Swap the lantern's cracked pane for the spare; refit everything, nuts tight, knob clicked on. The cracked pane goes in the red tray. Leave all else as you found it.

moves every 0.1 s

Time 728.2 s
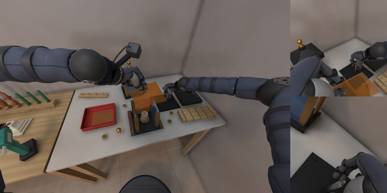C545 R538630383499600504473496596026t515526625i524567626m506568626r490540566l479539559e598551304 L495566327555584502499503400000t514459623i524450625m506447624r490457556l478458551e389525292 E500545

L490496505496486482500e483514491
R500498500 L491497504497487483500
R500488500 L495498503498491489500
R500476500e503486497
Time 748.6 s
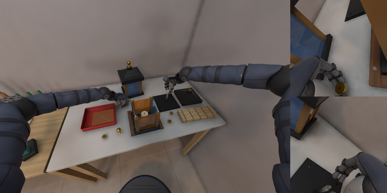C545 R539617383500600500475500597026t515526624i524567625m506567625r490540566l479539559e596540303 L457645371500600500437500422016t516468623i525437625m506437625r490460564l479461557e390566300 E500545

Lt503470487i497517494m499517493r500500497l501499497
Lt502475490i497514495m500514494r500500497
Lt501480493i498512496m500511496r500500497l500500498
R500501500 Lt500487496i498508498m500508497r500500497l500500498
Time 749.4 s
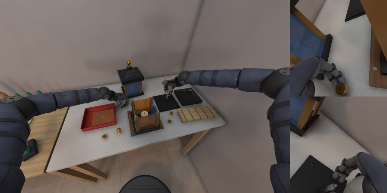C545 R538624383500600500474500596026t515526624i524567625m506567625r490540566l479539559e595543305 L457645371500600500437500422019t515471624i524437625m506437625r491459557l479460552e390566300 E500545

R500521500e495508504 Lt500495499r499498500l500499500
R500519500 Lt500492498i500503499m500504499
R500511500 Lt500489497i499505499m500505498
Lt500488497r500499499l500499499
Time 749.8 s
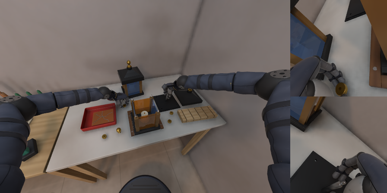C545 R539630383500600500474500596026t515526624i524567625m506567625r490540566l479539559e594546306 L457645371500600500437500422019t515471624i524437625m507437625r490458558l478459552e390566299 E500545

hold
Rt500505500i500496500m500496500 Lt501489497
Rt500506500i500495500m500495500 Lt501491498r500500499
Ri500495500m500495500 Lt501492498
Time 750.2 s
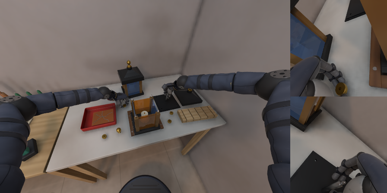C545 R539630383500600500474500597019t515530625i524564625m506564626r490540566l479539559e594546306 L457645371500600500437500422019t515471624i524437626m507437625r490457557l478458551e390566300 E500545

Rt500505500i500495500m500495500 Li500504498
Rt500505500i500495500m500495500 Li500504499m499504499
Rt500505500i500495500m500495500 Lt500493498
Rt500501500i500495500m500494500 Lt500490497i499505499m500505498
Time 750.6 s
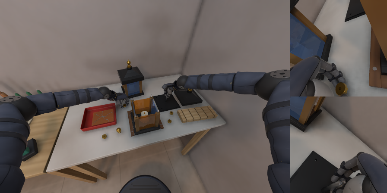C545 R539630383500600500474500597007t515535625i524557626m506557626r490540566l479539559e594546306 L457645371500600500437500422019t515471624i524437625m506437625r490457556l478458551e390566300 E500545

Ri500495500m500494500
Rm500494500 Lt500491498m500505498
Rt501506499i499498499m500499499
Rt501511497i499498499m500499498r500500498l500500498
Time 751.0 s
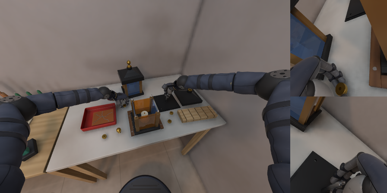C545 R539630383500600500474500597005t515534625i524555626m506553626r490540566l479539559e594546306 L457645371500600500437500422019t515471624i524438625m506437625r490457556l478458551e390566300 E500545

Rt501515495i499497498m500497497r500500497
Rt501513496i499495498l501500497 Li499504499
Ri498493497m500494497r500500497 Lt500492498m500504498
Ri498493498r500500497l501501498 Li499503499
Rl500500498 Lt500493499
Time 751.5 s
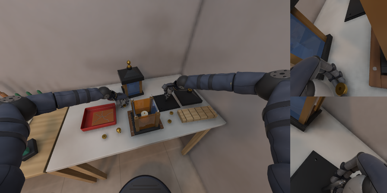C545 R539630383500600500474500597003t515537624i524556625m507555625r490540562l479540556e594546306 L457645371500600500437500422019t515471624i524438625m506437625r490457556l478458551e390566300 E500545

Rr500500497l500500498 Lt500492498
R500499500 Lt501490497i499505498m500505498
R500493500r500501497l500501498 Li499504499
R500485500
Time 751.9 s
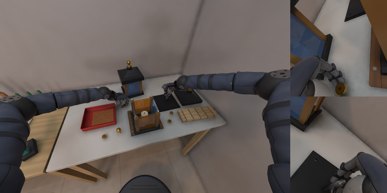C545 R539629383500600500474500596003t515537624i524555626m507555625r490540559l479540553e594546306 L457645371500600500437500422019t515471624i524438625m506437625r490457556l478458551e390566299 E500545

R499480500 Lt501486496i499506498m500507497
R499478499r500501498l500501498 Lt501483495i499508497m500508497
R500476499
R500472499e502484496 Lt501482495i499508498m500509497
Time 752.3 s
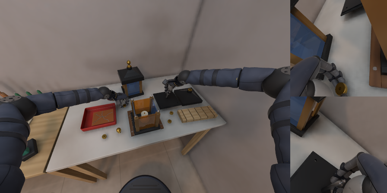C545 R539621383500600500474500597003t515537624i524555626m507555625r490542557l478541551e596542304 L457645371500600500437500422018t515471624i524438625m506438625r490457556l478458551e390566299 E500545

R498465499r499501499e502482495
R497458498e503480493 Lm499509496
R498455497e503481493 Lt500485496i499507498m499508497
R498455497e502479492 Lt500489497i499505498m499506497
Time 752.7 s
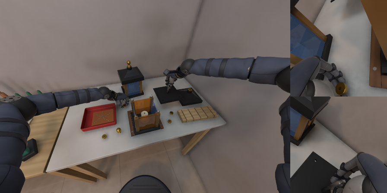C545 R538607382500600500474500597003t515537624i524555626m507555625r490542556l478542551e597534301 L457645371500600500437500422017t515470624i524438625m506438625r490457556l478458551e390566299 E500545

R497457496e501481493 Lt500492498i499504499m500505498
R495458495e500482493 Lt500494498i499503499m500504498
R492463492e499484494
R489468489e498484494
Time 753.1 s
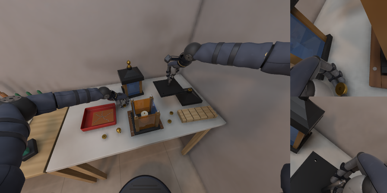C545 R536588380500600500474500597003t515537624i524556626m507555625r489542556l478542551e597526298 L457645371500600500437500422019t515471624i524437625m506437625r490457556l478458551e390566299 E500545

R486474486 Lt500489498i499505499m500505499
R482479482 Lt501483495i499507498m500508497
R478486477 Lt501481494i498509497m500509496
R475491474 Lt501483495m500509496
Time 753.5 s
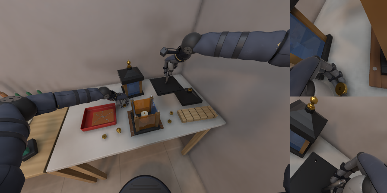C545 R528579373500600500474500597003t515537624i524555626m507555625r489542556l478542551e596520297 L457645371500600500437500422017t515470624i524438625m506438625r490457556l478458551e390566299 E500545

R472495471 Lt500487496i499507498m500507497
R470497469e489486499 Lt500489497i499506499m500506498
R469499468e486484499 Lt500490498i499505499
R470499468 Lt500491498m500505498
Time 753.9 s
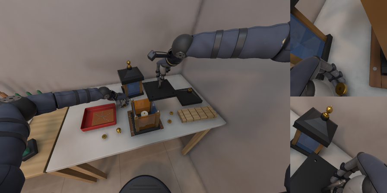C545 R516578360500600501474500597003t515537624i524556626m507555625r489542556l478542551e591515296 L457645371500600500437500422018t515471624i524438626m506438625r490457556l478458551e390566300 E500545

R470500469499501500500 Lt500493499i499504499m500504499
R470500469 Lt500494499i500503499m500503499
R470502469 Lt500495499i500502499r500500502l501501501
R471503471 Lt500496499i500501499m500502499r500501503l501501502
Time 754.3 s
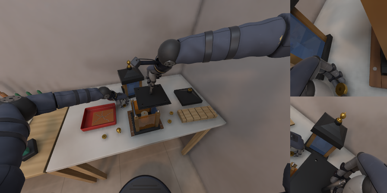C545 R503578347500600500475500597003t515537624i524556626m507555625r489542556l478542551e584510297 L457645371500600500437500422019t515472625i524438625m506438625r490457557l478458551e390566299 E500545

R477506476e481492503 Lt500497499i500501500r500501504l501502503
R484509483e485495503 Lr500501503l500501503
R492506491 L500500500t500495499i499503500m500503499
Lt500493499i499503499m500504499
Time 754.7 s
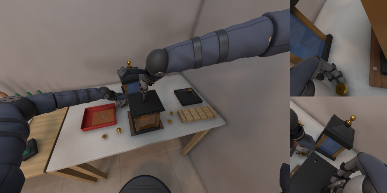C545 R496581339500600500475500597003t515537624i524556626m507555625r489542556l478542551e578508299 L457645371500600500437500422020t515472624i524437626m506437625r490459561l479460555e390566300 E500545

Lt500494499r500500499l500500499
Lt500495499m500503499
R500500500 Lt500496499i500501500m500502499l501500500
R500502500500499501500 Lt500497499r500500501
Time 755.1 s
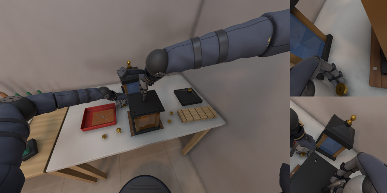C545 R496582339500600500475500597003t515537624i524556626m507555625r489542556l478542551e578509299 L457645371500600500437500422019t515472625i524438625m506438625r490459560l478460554e390566300 E500545

R500505500501499501500 Lr500500502l501500502
R501506500501498501500 Lm500501500
R501506500 Lm500502500r500500502
Lt500494499m500502499r500500501
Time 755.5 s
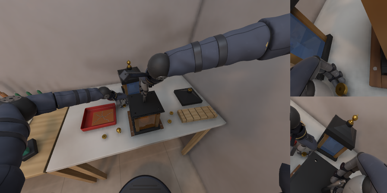C545 R496584340499600501473499596003t515537624i524556626m507555625r489542556l478542551e579510299 L457645371500600500437500422020t515472624i524437626m506437625r490459562l479460556e390566300 E500545

Li499502499m500503499r500500499l500500499
Lt500495499
hold
hold
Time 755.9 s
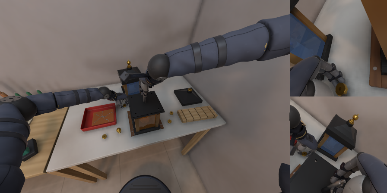C545 R496585339499600500473499596003t515537624i524556626m507555625r489542556l478542551e579510300 L457645371500600500437500422019t515472624i524437625m506437625r490459561l479460555e390566300 E500545

R500501499501500500500 Lt501494499r500500499
R500503499502500500500 Lt501493498i500503499m500504498r500500498l500500499
R500504499 Lr500499498l500499498
R500503499
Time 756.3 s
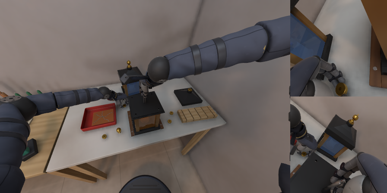C545 R496586339499600502472498596003t515537624i524556626m507555625r489542556l478542551e579511300 L457645371500600500437500422019t515472624i524437625m506438625r490459560l478460555e390566300 E500545

R500501500 Lt500491498i499504499m500504498r500499498
R500500500 Lt501486497i499506499m500506498l500500499
Lt501483495i499507498m500508497r499499498l500499498
Lt501484496r499499498
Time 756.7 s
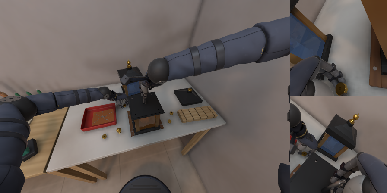C545 R496587339499600502473498596003t515537624i524556626m507555625r489542556l478542551e579511300 L457645371500600500437500422018t515471624i524438625m506438625r490458558l478459552e390566300 E500545

Lt500490497i499505498m500506498
R500503500t502511497m499495498r500501500 Lt500493498i499504499m500504498
R500508500 Lt500494499i499503500m500503499
R500511499 Lt500495499i499502500r500501501l501501501
